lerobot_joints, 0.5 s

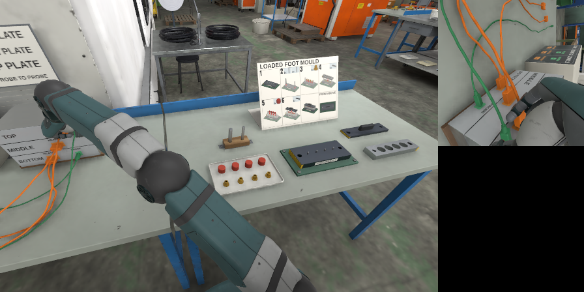R joints -41 51 35 52 -67, 661 491 157, 64 -18 -75, -1 97 -23, 20, tips 15 22 125, 15 72 125, 7 44 72. Torso joints 476. Base. Head -15 42. Camera 22 151 575, 72 -19 -67, -26 -97 0
{"j1.pos": -41.1, "j2.pos": 50.9, "j3.pos": 34.7, "j4.pos": 52.0, "j5.pos": -67.2, "grip.pos": 21, "thumb_x.pos": 15.4, "thumb_y.pos": 22.4, "thumb_z.pos": 124.6, "index_x.pos": 15.5, "index_y.pos": 71.6, "index_z.pos": 125.4, "middle_x.pos": 6.7, "middle_y.pos": 43.6, "middle_z.pos": 71.9, "t1.pos": 476.3, "forward.pos": 0.0, "left.pos": 0.0, "turn_left.pos": 0.0, "pan.pos": -15.1, "tilt.pos": 42.0}

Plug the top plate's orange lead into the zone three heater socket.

{"j1.pos": -42.8, "j2.pos": 42.1, "j3.pos": 39.4, "j4.pos": 56.1, "j5.pos": -67.4, "grip.pos": 29, "thumb_x.pos": 15.4, "thumb_y.pos": 17.4, "thumb_z.pos": 124.6, "index_x.pos": 15.2, "index_y.pos": 76.4, "index_z.pos": 125.3, "middle_x.pos": 5.7, "middle_y.pos": 43.7, "middle_z.pos": 73.9, "t1.pos": 476.0, "forward.pos": -0.4, "left.pos": 0.0, "turn_left.pos": 0.1, "pan.pos": -15.0, "tilt.pos": 41.8}
